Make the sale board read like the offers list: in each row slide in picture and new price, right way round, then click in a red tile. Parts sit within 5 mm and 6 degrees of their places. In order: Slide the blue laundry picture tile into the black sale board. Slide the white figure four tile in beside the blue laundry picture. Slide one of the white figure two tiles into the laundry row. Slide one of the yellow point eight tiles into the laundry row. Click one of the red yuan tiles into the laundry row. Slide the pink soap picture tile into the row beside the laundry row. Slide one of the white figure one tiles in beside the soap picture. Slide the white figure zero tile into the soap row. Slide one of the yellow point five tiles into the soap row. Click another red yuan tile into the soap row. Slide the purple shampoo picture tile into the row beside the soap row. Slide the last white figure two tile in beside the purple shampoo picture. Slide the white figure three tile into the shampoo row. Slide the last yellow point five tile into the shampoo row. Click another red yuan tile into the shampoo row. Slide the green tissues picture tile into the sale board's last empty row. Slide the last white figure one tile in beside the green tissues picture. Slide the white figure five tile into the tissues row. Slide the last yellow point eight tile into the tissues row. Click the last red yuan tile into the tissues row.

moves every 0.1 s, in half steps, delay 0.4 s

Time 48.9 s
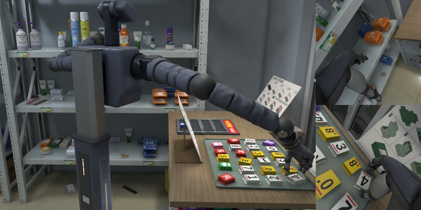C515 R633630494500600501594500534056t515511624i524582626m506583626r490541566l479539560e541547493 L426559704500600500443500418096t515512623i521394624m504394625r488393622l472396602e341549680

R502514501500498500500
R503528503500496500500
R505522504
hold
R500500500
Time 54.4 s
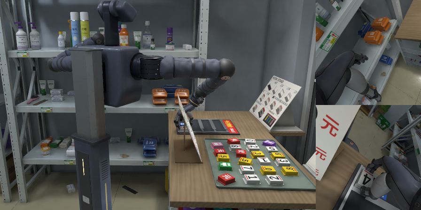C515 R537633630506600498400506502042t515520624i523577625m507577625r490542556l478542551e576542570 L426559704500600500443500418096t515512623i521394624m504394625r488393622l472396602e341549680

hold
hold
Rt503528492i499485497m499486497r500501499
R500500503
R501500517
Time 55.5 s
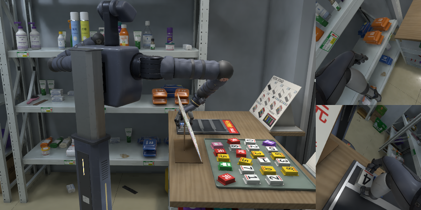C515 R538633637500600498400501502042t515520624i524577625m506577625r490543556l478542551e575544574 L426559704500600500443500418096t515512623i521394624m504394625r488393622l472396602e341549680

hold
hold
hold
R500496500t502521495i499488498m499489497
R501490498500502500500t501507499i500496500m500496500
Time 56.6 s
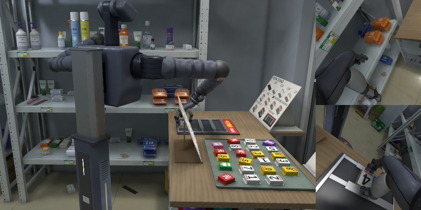C515 R538631647500600498400500503041t516521624i524577625m506578626r490543556l478542551e573544583 L426559704500600500443500418096t515512623i521394624m504394625r488393622l472396602e341549680

R558496439500566500500r500500503l501499504e498492382
R556500437500566497500r500500502l500499504e489502383
R558500439500564497500r500500502l500500502
R556500437501562498500r500500502
R556500437500562500500r500500502
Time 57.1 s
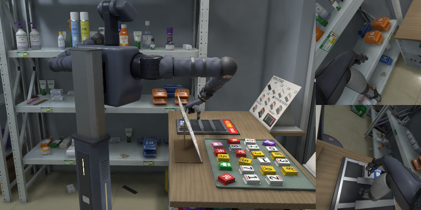C515 R549624637500600499410501544055t515512624i524582625m506582625r490541561l478540555e577539561 L426559704500600500443500418096t515512623i521394624m504394625r488393622l472396602e341549680

R555500436500560500500r500500502l500500501
R552500436500558500500r500500502
R552500436501558498500
R550500435500556497500
R547500435498554499500
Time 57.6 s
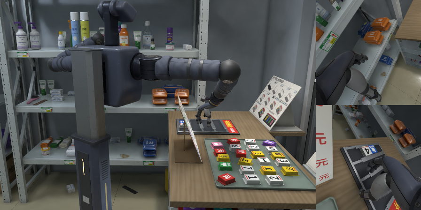C515 R565624620500600499451501587056t515511624i524582625m506582625r490541564l479539559e571539531 L426559704500600500443500418096t515512623i521394624m504394625r488393622l472396602e341549680

R546500434500554500500
R544500433500552500500
R543500431500550500500
R540500432500550500500
R537500429500548500500
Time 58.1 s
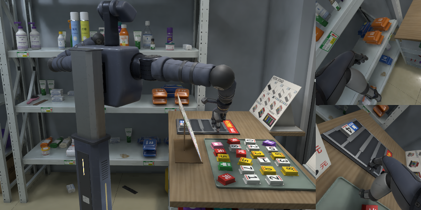C515 R579624603501600499502501600056t515511624i524582625m506582625r490541566l478539560e560542510 L426559704500600500443500418096t515512623i521394624m504394625r488393622l472396602e341549680

R537500429500546500500e453514463
R535500428500546500500e453516465
R533500428498544499500e455516470
R531500427498542499500
R528500424500540500500
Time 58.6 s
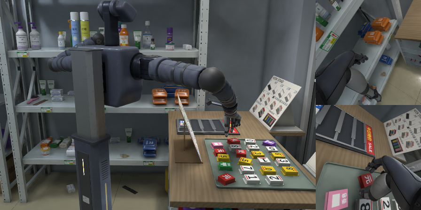C515 R590624584500600499547500588056t515511624i524582625m506582625r490541566l478539560e548542498 L426559704500600500443500418096t515512623i521394624m504394625r488393622l472396602e341549680

R526500423500538500500
R524500423498536499500
R522500424498534499500e462516483
R521500423500532500500
R518500421500532500500
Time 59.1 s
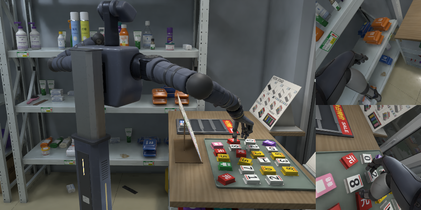C515 R599624564500600500578500562056t515511624i524582625m506582625r490541566l478539560e536546490 L426559704500600500443500418096t515512623i521394624m504394625r488393622l472396602e341548680

R516500419500530500500
R516500419500528500500
R515500418500526500500e471506491
R512500418500524500500
R510500417500522500500
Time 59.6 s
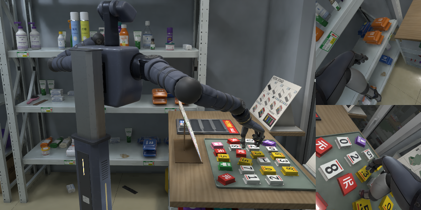C515 R605624543500600500594500534056t515511624i524582625m506582625r490541566l478539560e526549485 L426559704500600500443500418096t515512623i521394624m504394625r488393622l472396602e341548680

R510500417498518499500
R510500417498516499500
R509500416500514500500e485496495
R508502417500512500500e490498497
R507512424500510500500e496502499
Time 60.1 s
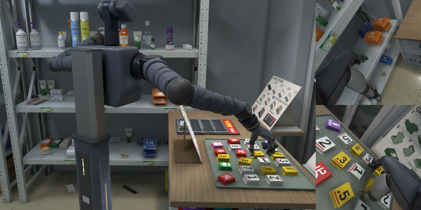C515 R609624521500600500599500511056t515511624i524582625m506582625r490541566l478539560e519549482 L426559704500600500443500418096t515512623i521394624m504394625r488393622l472396602e341549680

R506524434500506500500
R506530453500504500500
R505526470
R502516486
hold
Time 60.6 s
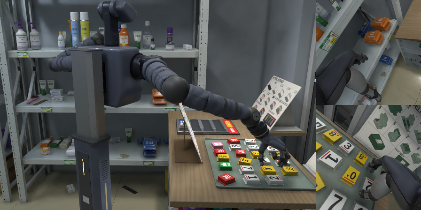C515 R612625499500600500600500499056t515511624i524582625m506582625r490541566l478539560e515547481 L426559704500600500443500418096t515512623i521394624m504394625r488393622l472396602e341548680

hold
hold
R498514499500498500500
R497528497500496500500
R498522499
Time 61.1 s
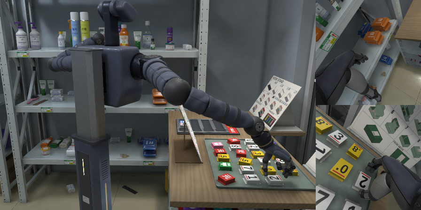C515 R613631492500600500600500497056t515511624i524582625m506582625r490541566l478539560e517549482 L426559704500600500443500418096t515512623i521394624m504394625r488393622l472396602e341549680

hold
R500500500
hold
Rt500505500i500496500m500496500
R502500501t500512500i500488500m500488500
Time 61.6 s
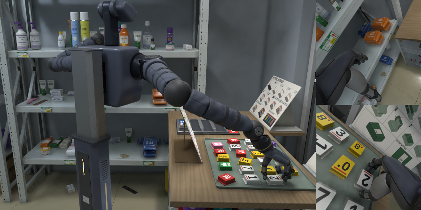C515 R612635491500600500600500499056t515511624i524582625m506582625r490541566l478539560e517550482 L426559704500600500443500418096t515512623i521394624m504394625r488393622l472396602e341549680

R500500503t500508500i500497500m500497500l501500499
Rt500501500i500498500m500498500l501500500
R499498502t500509499i499496499m500496499r500500499l500500499
R500486500t501519496i499489498m500489497r500500497l500500497
R502472501500498500500t502529493i498485497m500486496
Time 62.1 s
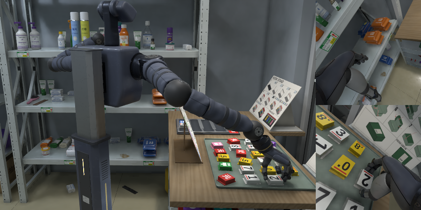C515 R613635491500600500600500499047t515515624i524578625m506578625r490541566l478539560e518550482 L426559704500600500443500418096t515512623i521394624m504394625r488393622l472396602e341549680

R500460516500492500500r500500497
R501454535500482500500t502528493i499485497m499485496r500500497l501501498
R505464568500468500500l501501498e507492501
R509480594500456500500r500500497l501501498
R510492614500444500500m500486496l500500498
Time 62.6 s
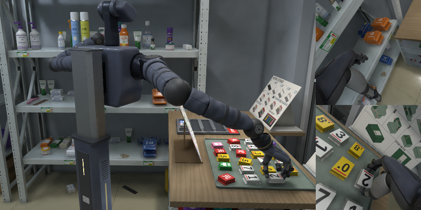C515 R613632492500600500600500499042t515518624i524576625m506576625r490540563l479539557e517549482 L426559704500600500443500418096t515512623i521394624m504394625r488393622l472396602e341549680

R509496626500438500500t503529492r499500497l500500498
R505498630500436500500e543520518
R500498626500436500500r500501498l500501498e549528523
R496498622502436501500
R491500618502438501500
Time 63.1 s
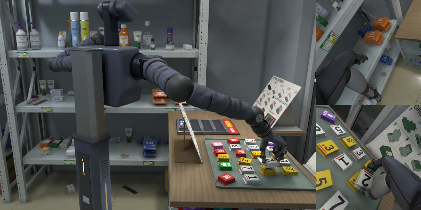C515 R614624512500600500595500532042t515518624i524575625m506575625r491540560l479540554e520546483 L426559704500600500443500418096t515512623i521394624m504394625r488393622l472396602e341548680

R485500616501438498500r499501499l500501499
R479500614501436498500
R472500610500436500500
R464498606500436500500r500502499
R457498603502438501500e563474549
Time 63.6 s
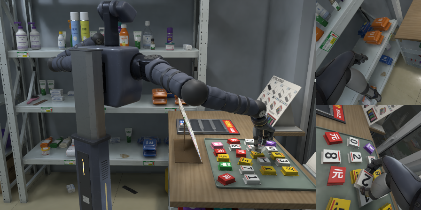C515 R613624545500600500561500579042t515518624i524575625m506575625r491541557l479541552e534551489 L426559704500600500443500418096t515512623i521394624m504394625r488393622l472396602e341548680

R451498598502438501500e567458557
R442500593500436500500e565458563
R436500590500436500500e559466566
R426500587500438500500
R420500584502438501500
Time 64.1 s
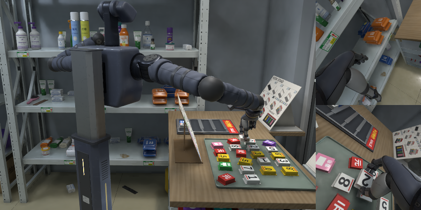C515 R604624575500600500506500600042t515518624i524575625m506575625r490543556l478542551e551549501 L426559704500600500443500418096t515512623i521394624m504394625r488393622l472396602e340548680

R413500581502436501500e541490572 Le498500499
R408500577500436500500
R401500573500438500500
R399498572502438501500
R395500568500438500500
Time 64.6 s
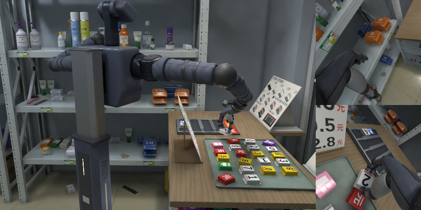C515 R586624599500600500449500586042t515518624i524575625m506575625r490543556l478542551e566540519 L426559704500600500443500418096t515512623i521394624m504394625r488393622l472396602e341549680

R393500567500438500500e524494610
R400506559500444500500e516494611
R413512549502452501500e508502602
R435514536500464503500
R458512525500478500500
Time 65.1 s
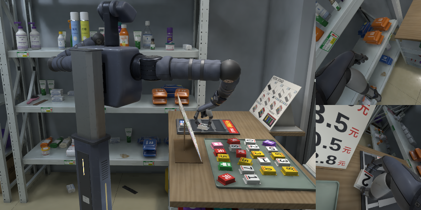C515 R559624618500600500409500542042t515518624i524575625m506575625r490543556l478542551e575540542 L426559704500600500443500418096t515512623i521394624m504394625r488393622l472396602e340548680

R481508510500490500500
hold
hold
hold
hold
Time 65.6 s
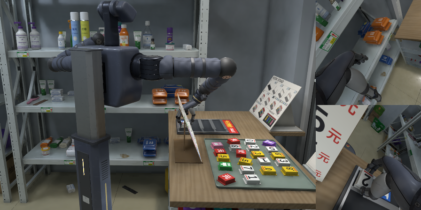C515 R538627630500600500400500504042t515518624i524575625m506575625r490543556l478542551e576540566 L426559704500600500443500418096t515512623i521394624m504394625r488393622l472396602e341548680

R497516500502500494500
R494530500503500487500
R493528499
R493518499
R498512499500500506500
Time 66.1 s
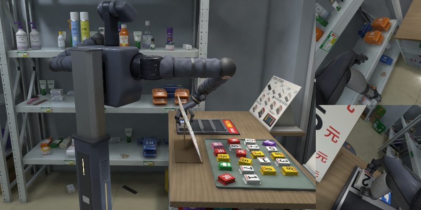C515 R538627630500600500400500503042t515518624i524575625m506575625r490543556l478542551e576540567 L426559704500600500443500418096t515512623i521394624m504394625r488393622l472396602e341548680

R504508501501500511500
R505504504
R502502510500500503500
hold
hold
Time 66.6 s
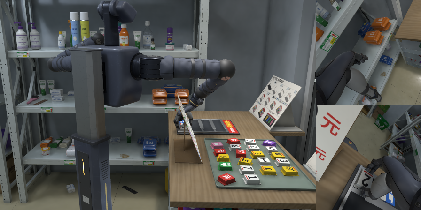C515 R537633631504600501400504503042t516518624i524575625m506575625r490543556l478542551e576542569 L426559704500600500443500418096t515512623i521394624m504394625r488393622l472396602e341548680

hold
hold
R502500525e497496531
R503500552
R503500561500498500500
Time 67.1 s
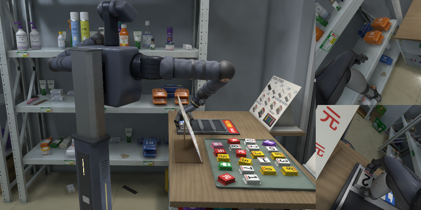C515 R537633632500600501400500503042t516518624i524575625m506575625r490543556l478542551e576544569 L426559704500600500443500418096t515512623i521394624m504394625r488393622l472396602e341548680

R501500551
R501500530
hold
hold
hold
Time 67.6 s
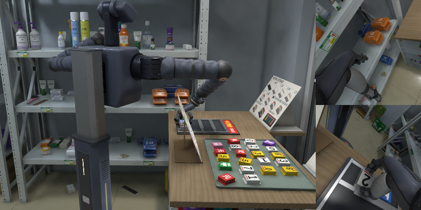C515 R537633642500600501400500502042t516518624i524575625m506575625r490543556l478542551e575544577 L426559704500600500443500418096t515512623i521394624m504394625r488393622l472396602e340548680

R500496500t502522495i499489498m499489497
R500490500t501508499i499496500m500496499
R504474495500504500500t500499500i500501500m500501500
R510456488500512500500t500498500i500502500m500502500
R527458471500526500500t500494500i500504500m500504500e511470444
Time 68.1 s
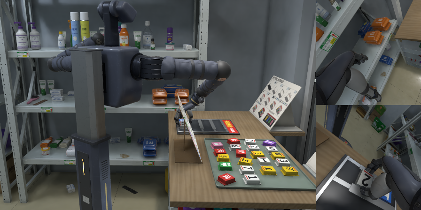C515 R537633644500600501400500502042t516518624i524575625m506575625r490543556l478542551e574545581 L426559704500600500443500418096t515512623i521394624m504394625r488393622l472396602e340548680

R545474454500540500500t499492500i500506500m500507500r500499502l500500503
R559486440500552500500i500505500r500498506l500499504
R567494431499562502500t499497500r500498504l501498506
R571498426500566503500r500498506l500498503e490496373
R569500428502566501500r500499505l500499502e477502376
